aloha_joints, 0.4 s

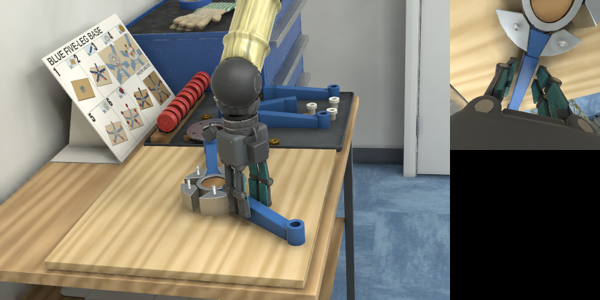R joints 116 17 46 109 -72 -51 -63, 659 3 59, -1 0 -100, -67 -74 1, 40. Torso joints 621. Base. Camera 481 1058 657, 18 -89 -42, -98 -15 -10
[2.029, 0.304, 0.801, 1.902, -1.255, -0.885, -1.100, 0.35, 0.621, 0.000, 0.000, 0.000]

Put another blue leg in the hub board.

[2.102, 0.415, 0.811, 1.957, -1.229, -0.948, -1.195, 0.35, 0.621, 0.000, 0.000, 0.000]
